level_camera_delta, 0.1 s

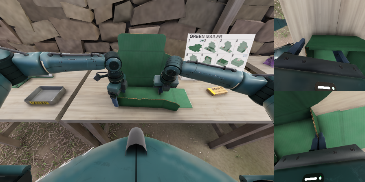R 141 383 377, 1 95 31, 100 0 -3, 2. L -91 379 322, 0 100 -1, 25 1 97, 94. Base. Head 0 46. Camera 1207, 0 72 70, 100 0 0

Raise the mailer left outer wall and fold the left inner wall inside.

R501502500500500500498 L489501500500520500503 B500500500 E499500
